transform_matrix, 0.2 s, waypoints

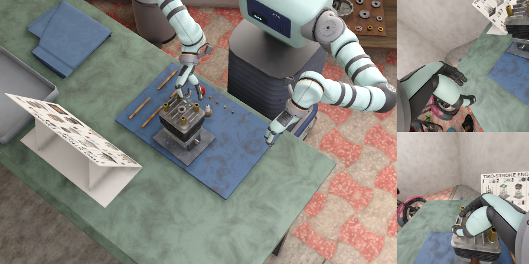R 577 27 266, 20 74 -64, 97 -26 1, 14, tips 12 21 104, 13 58 105, 6 36 62. L 538 306 286, 0 0 -100, -99 17 0, 34, tips 13 -16 104, 17 -63 105, 4 -63 105. Base. Camera 1276 623 1719, -37 -31 -87, -62 79 -2
right matrix: 0.157 0.967 0.202 0.577 0.623 -0.256 0.739 0.027 0.766 0.010 -0.643 0.266; gripper: 0.014; thumb: 0.012 0.021 0.104; index: 0.013 0.058 0.105; middle: 0.006 0.036 0.062
left matrix: -0.172 -0.985 0.005 0.538 -0.985 0.172 0.005 0.306 -0.006 -0.004 -1.000 0.286; gripper: 0.034; thumb: 0.013 -0.016 0.104; index: 0.017 -0.063 0.105; middle: 0.004 -0.063 0.105
base: 0.000 0.000 0.000

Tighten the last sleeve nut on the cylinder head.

right matrix: 0.108 0.985 0.133 0.576 0.631 -0.171 0.757 0.028 0.768 0.002 -0.640 0.251; gripper: 0.013; thumb: 0.013 0.021 0.105; index: 0.013 0.057 0.105
left matrix: -0.172 -0.985 0.004 0.538 -0.985 0.172 0.005 0.306 -0.006 -0.003 -1.000 0.286; middle: 0.004 -0.062 0.105
base: 0.000 0.000 -0.001
